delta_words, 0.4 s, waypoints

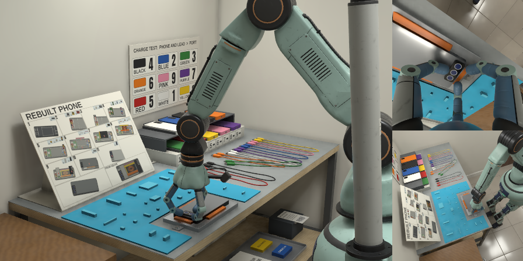R -8 590 1306, -2 100 3, -54 1 -84, 36, tips 0 -26 133, 22 13 133, -22 13 132. Base. Camera 614, 0 26 96, 100 -1 0

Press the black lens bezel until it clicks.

R right 1 up 8 away 1 close 7t500505500i496498500m504497500
